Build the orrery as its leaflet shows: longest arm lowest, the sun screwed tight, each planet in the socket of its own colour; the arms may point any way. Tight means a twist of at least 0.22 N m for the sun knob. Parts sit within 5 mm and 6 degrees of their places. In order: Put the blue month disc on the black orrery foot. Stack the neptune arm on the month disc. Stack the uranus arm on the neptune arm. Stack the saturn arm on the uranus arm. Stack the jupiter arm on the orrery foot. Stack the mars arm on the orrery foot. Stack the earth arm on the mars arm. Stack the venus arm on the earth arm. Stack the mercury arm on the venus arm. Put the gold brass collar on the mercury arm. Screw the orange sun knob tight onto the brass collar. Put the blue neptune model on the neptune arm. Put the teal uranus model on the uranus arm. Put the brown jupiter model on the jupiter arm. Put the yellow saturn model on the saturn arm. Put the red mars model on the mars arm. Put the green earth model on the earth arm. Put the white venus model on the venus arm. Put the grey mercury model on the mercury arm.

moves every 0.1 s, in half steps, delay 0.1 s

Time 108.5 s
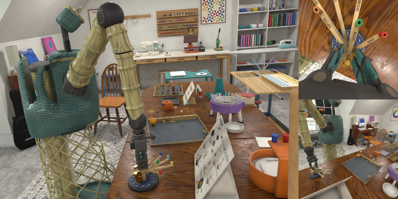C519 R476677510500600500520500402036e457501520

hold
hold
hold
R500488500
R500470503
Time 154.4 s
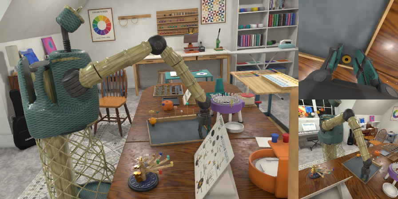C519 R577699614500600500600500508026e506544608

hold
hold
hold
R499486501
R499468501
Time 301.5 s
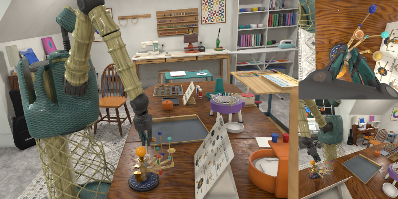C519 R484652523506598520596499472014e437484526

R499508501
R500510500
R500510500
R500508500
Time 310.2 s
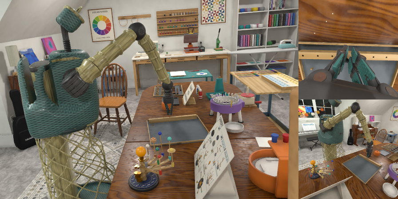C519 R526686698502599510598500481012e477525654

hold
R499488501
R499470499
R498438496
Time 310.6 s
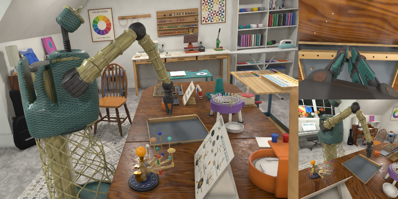C519 R526684698502599510598500481012e476522653

R498416493500502500500
R495410479499506501500
R490422458499512501500
R487442434501520501500
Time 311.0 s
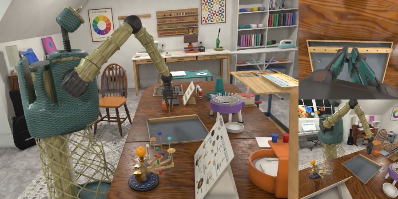C519 R525666695503599510598499478012e468507647

R483462412501528501500
R479476399499530501500
R478480396499532501500
R478482393499532501500
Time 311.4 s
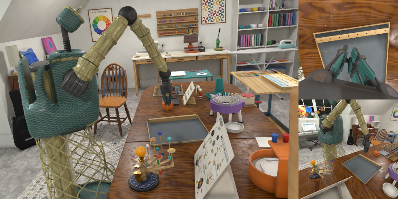C519 R521658675504599510591500459012e464496636

R478484391500532500500
R478486391500534500500e476462459
R478484393499534501500e474464460
R477484395497532500500
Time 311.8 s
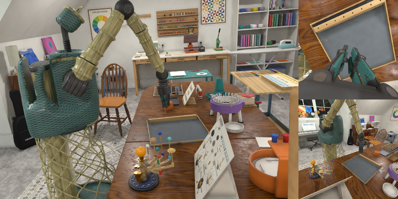C519 R516654651507599509578500437012e461489624

R478484393497532500500
R480484392499532501500
R477484392499532501500
R478484393499532501500
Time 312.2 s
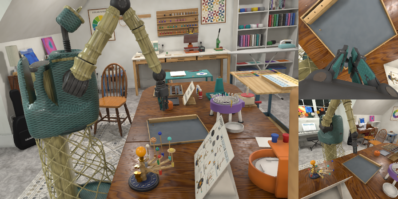C519 R511650628508599507560500420012e458482612

R478484393499532501500
R478484393499534499500
R478484393499534499500
R478482393497532500500
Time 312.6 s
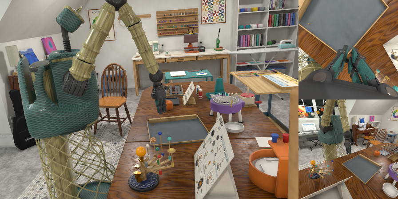C519 R506645602510599505536501407012e453477598

R480482392499532501500
R480484392499532501500
R478484391497532500500
R480484392497534500500e472486477
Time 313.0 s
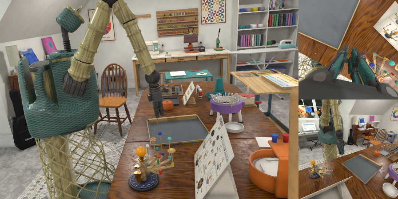C519 R501641578510599502512501401012e448473586

R478482393497534500500e474486479
R478482393499532501500e478488477
R480482392499532501500e479490475
R481484390497534500500e482492478
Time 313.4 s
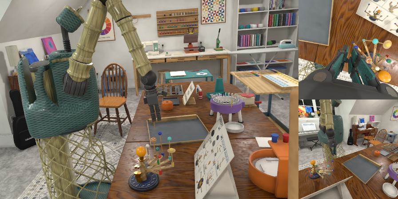C519 R497637558510599500491501400012e443471577

R478484391497532500500e485494481
R480482392497532500500e488496484
R480482392499532501500
R481482390499534501500
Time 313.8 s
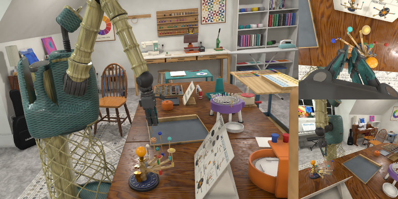C519 R491633532510599498464501407012e440471570

R481484390497532500500
R480492395497532500500
R481506399497530500500
R485532413499526501500
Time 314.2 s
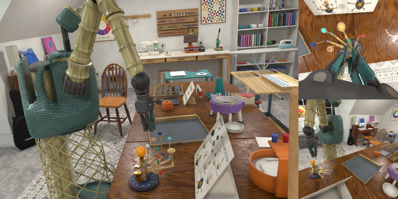C519 R487631512509599495445501417012e441473562

R489556433499520501500
R494574456497512500500
R499578477497506500500
R498560493
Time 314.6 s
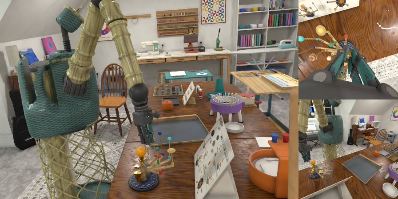C519 R485644499508600494435501424012e450481547

R500534500
R499514501
hold
hold
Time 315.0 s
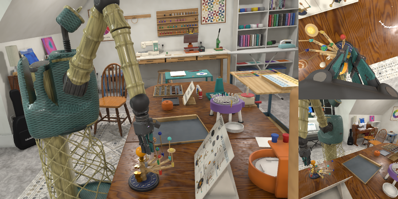C519 R485650498508599493434500425012e451484543

hold
hold
hold
hold
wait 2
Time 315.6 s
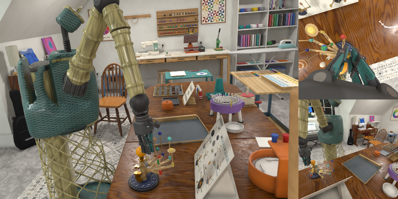C519 R485650498508599493434500425012e451484543

hold
R499504501
R497508503500500503500
R497510503
R499508504
R497506503
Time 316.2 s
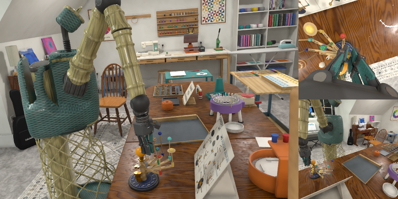C519 R485652499506600494434499425012e453485543

R499508501
R500510500
R500510500
R499508501
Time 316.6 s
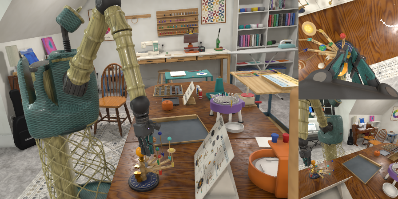C519 R485653499506600494434499425012e454486542

R499508501
hold
hold
hold
R499508501
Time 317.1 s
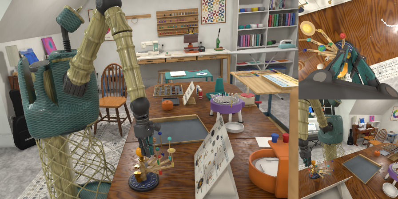C519 R484654499506600494434499425012e454486541

R499516501
R500520500
R501518499500502500516
R500510500
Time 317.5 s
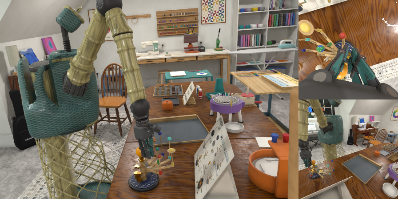C519 R484657499506600494434499425012e455488539

R500504503500500500500
hold
hold
hold
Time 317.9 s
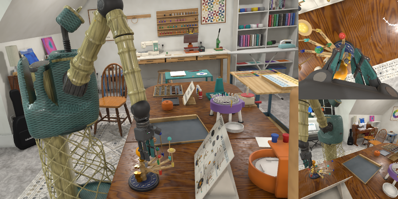C519 R485658499506600494434499425028e456489538

hold
hold
hold
R499488501
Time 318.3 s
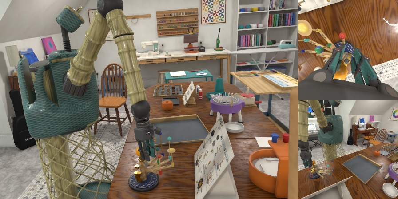C519 R485658499506600494434499425028e456489538

R499472501
R499448501
R493426505500500500540e472454572
R484414515503500503540e464448587
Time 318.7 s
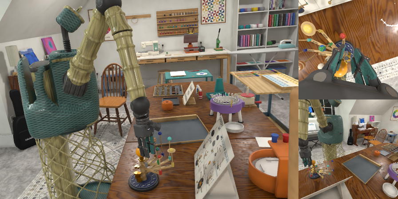C519 R484649499506600494434499425028e451482548

R471412525504500504539
R460422534506500505500
R455434537507500507500
R463456531506500508500
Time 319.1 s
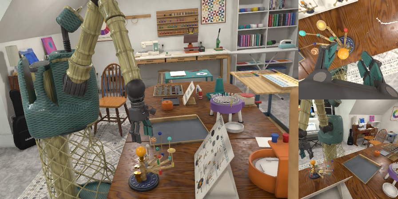C519 R478631505504600497434500425070e441472564

R475478521505500507500
R486500512
R493512505
hold
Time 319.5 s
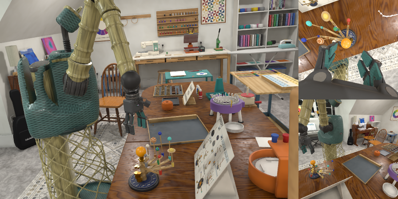C519 R473627508501600500434500425070e439471568

hold
hold
hold
hold
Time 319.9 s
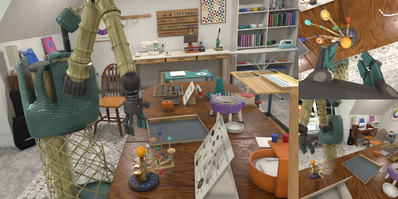C519 R473627509500600500434500425070e439471568

hold
hold
hold
hold
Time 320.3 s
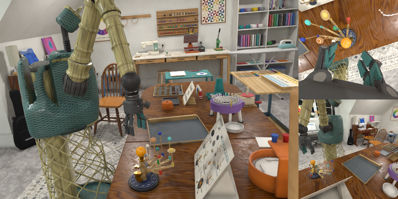C519 R473627509500600500434500425070e439471568

hold
hold
hold
hold
